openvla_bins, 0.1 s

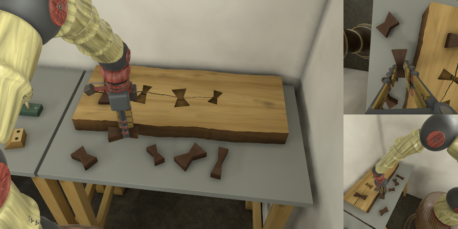R -140 42 1039, 2 68 73, -9 -73 68, 23. Base. Camera 1692, -2 -69 -73

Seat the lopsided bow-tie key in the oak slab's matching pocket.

131 111 130 126 113 113 0 128 128 128
